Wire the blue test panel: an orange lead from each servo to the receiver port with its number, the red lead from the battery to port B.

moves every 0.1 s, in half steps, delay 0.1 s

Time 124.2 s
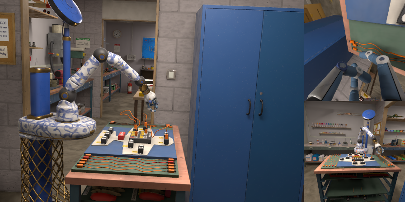C508 R516595780556578527421541546033t500528602i520511646m480511646e419503736

R524552545448474465500
R520558535450478466500
R519558526456480471500
R517556517466484476500
R513552507476492483500
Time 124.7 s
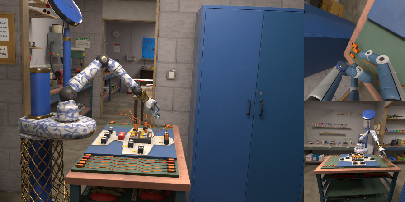C508 R522609790572568512431572503033t500528602i520511646m480511646e413518774

R511546504484496490500e489562566
R508534501e499542534
R506522498497500497500e503526516
R503510497
R500502497
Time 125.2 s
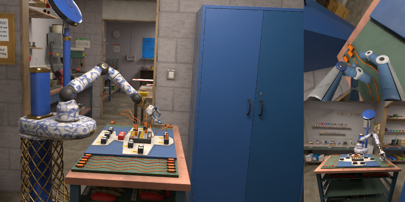C508 R524618791576564508436576493033t500528602i520511646m480511646e413527783

hold
hold
R517506502
R532514502500498500500
R544520503500496500500
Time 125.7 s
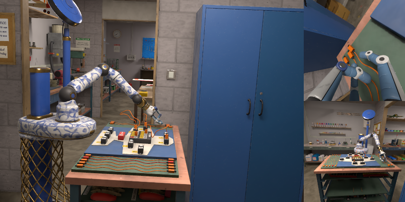C508 R527620791576564508436577493033t500528602i520511646m480511646e416529782

R542520504500494500500
R528520503
R513518500
R503516500
R503514500
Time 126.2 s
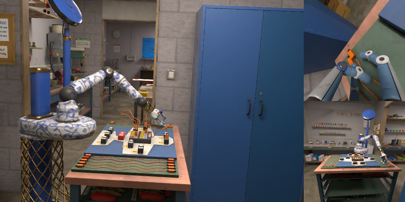C508 R534625792576564510436576491033t500528602i520511646m480511646e422535780

hold
hold
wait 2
R500502500
R500504500
R500506500
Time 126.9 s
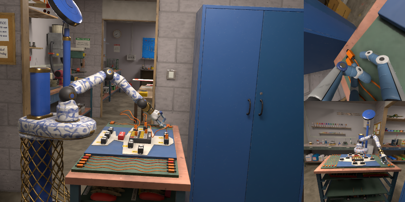C508 R534626792576564510436577491033t500528602i520511646m480511646e422536780

R500506500
R500500500
R500498500i499502501m499502501
hold
Rm500501500
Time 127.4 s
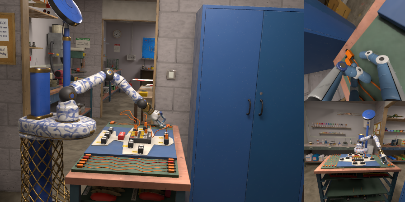C508 R534627792576564510436576491033t500528602i520511646m481511646e422537780

hold
Ri500501500
hold
Ri501501499
hold
R501500494
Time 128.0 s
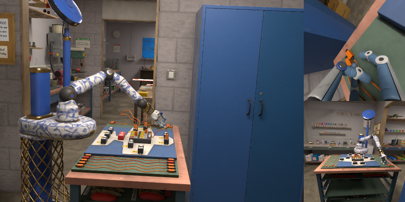C508 R534627792576564510436577491033t500528602i519511647m481511646e422537780

R501500489i501501500
R502498483i500500501
R502498480i500500502
R504500479
R504500479i499500500
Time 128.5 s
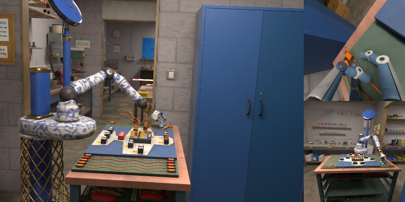C508 R534626789576564510436577491034t500528602i520512647m481511646e423536779

R502500477500498500500i500500499
R502498477
R500494484
R497490493
R497484500501500502500
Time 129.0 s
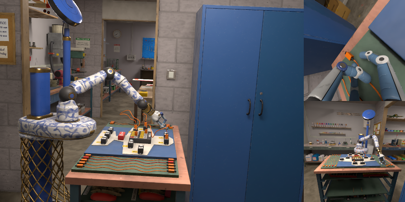C508 R535626783576564511436577491033t500528602i520511646m481512646e424534776

R499476506501500504500
R504472512501500507500
R510472515499500508500
R510478512498500507500
hold
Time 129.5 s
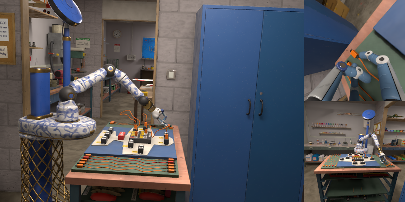C508 R536620786573568510433573491033t500528602i520511646m481512646e427528768

R501496502
hold
hold
R508510504502496496500
R519522508502490493500
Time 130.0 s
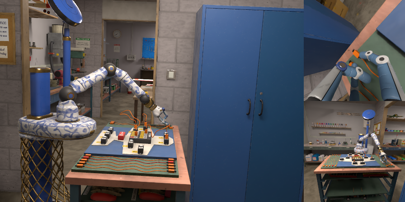C508 R536619786572569510432573490033t500528602i520511646m481512646e428527767

R526528510502490493500
R523528507502492493500
R517522505
R510516502
hold
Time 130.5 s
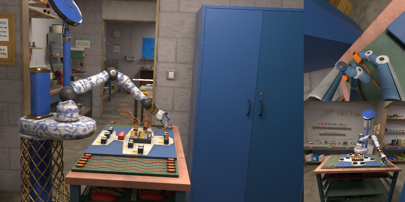C508 R542625788575565516437576487033t500528602i520511646m481512646e431536769

R500502500
hold
R500500500
hold
hold
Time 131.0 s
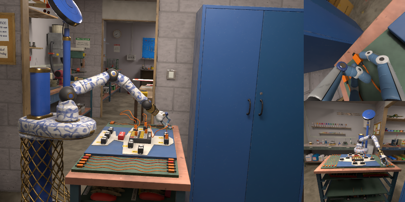C508 R542627788575565516437576487033t500528602i520511646m481512646e431537769

R500502500
R500504500
R500506500i500501501
R500508500m499501501
R500500500i500503502m498502502
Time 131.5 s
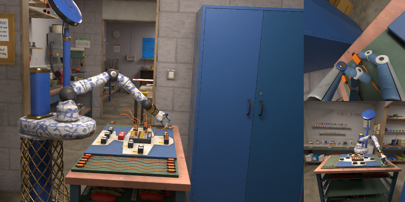C508 R542627788575564516437576487032t500528602i520510646m481510646e431537769

Ri500506502
Ri500508502m497505503
Ri501508502m497505502
Ri501509501
hold
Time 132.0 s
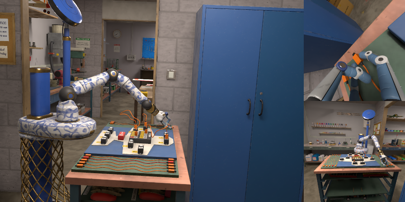C508 R542626788575564516437577487034t500528602i519512647m480512648e431537769

R500504500i493496500m508495499
Ri493495500m508495500
hold
Ri496497499
Ri495499499m504499499
Ri495498499m505498499
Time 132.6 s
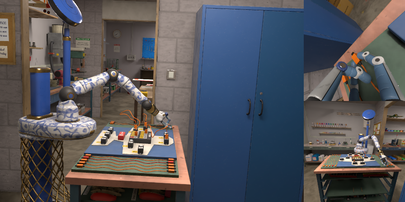C508 R542627788575565516437576487025t500528602i515507648m485508648e431537769

Ri494498499m506498499
hold
Ri494498499
hold
hold
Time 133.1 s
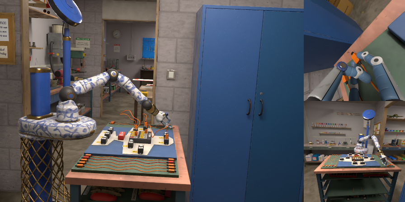C508 R542627788575565516437576487024t500528602i515506649m485507649e431537769

Ri496500498m503500498
Ri486494493m514494493
hold
Ri487495494
Ri488498495m513497494
